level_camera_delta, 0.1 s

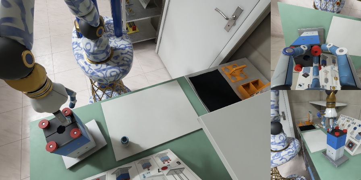R -217 451 173, 1 100 0, 100 -1 -2, 35, tips 0 -26 147, 22 13 147, -22 12 146. Base. Camera 1535, 2 87 50, 100 -3 0

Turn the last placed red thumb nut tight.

R500500500500441500497t500503500i498498500m502499500 B500500500
